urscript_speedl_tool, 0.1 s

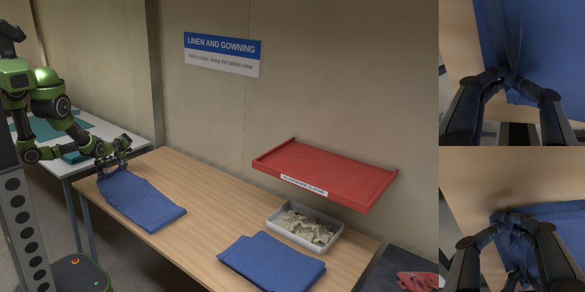R -638 1084 1929, 0 100 0, 75 0 -66, 2, tips 0 -17 144, 12 3 144, -12 2 146. L -725 1084 1807, 0 100 1, 75 1 -66, 1, tips 0 7 143, 12 -12 144, -12 -10 146. Base. Camera 1107, 1 43 90, 100 -1 0

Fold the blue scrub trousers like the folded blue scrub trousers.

speedl(in_tool([0.009, 0.043, -0.080, 0.10, 0.07, -0.01]), a=5) # right
rq_move(255) # right
set_thumb([0.000, 0.000, 0.000]) # right
set_index([0.000, 0.000, 0.000]) # right
set_middle([0.000, 0.000, 0.000]) # right
speedl(in_tool([-0.002, 0.048, -0.080, 0.00, 0.00, 0.00]), a=5) # left
rq_move(255) # left
set_thumb([0.000, 0.000, 0.000]) # left
set_index([0.000, 0.000, 0.000]) # left
set_middle([0.000, 0.000, 0.000]) # left
set_base([0.000, 0.000, 0.00])
